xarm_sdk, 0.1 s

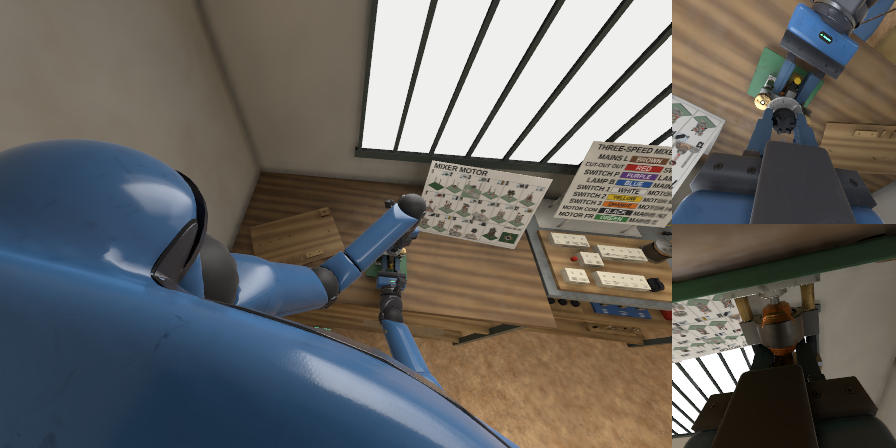R 519 51 92, 92 40 -2, -40 92 0, 32. L 523 52 167, 0 0 -100, -65 76 0, 32. Base. Head 30 58. Camera 90 34 922, 46 27 -85, 50 -87 0
right.set_servo_cartesian([519.2, 50.7, 92.3, -169.5, 88.6, -146.0])
right.set_gripper_position(292)
left.set_servo_cartesian([523.2, 52.4, 166.7, 179.9, 0.1, -139.3])
left.set_gripper_position(291)
base.move(0.0, 0.0, 0.0)
head.move(30.0, 58.0)

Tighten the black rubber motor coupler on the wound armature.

right.set_servo_cartesian([519.2, 50.7, 91.9, -168.4, 88.4, -144.9])
right.set_gripper_position(0)
left.set_servo_cartesian([523.2, 52.5, 166.5, 179.9, 0.1, -166.0])
left.set_gripper_position(2)
base.move(0.1, 0.0, 0.0)
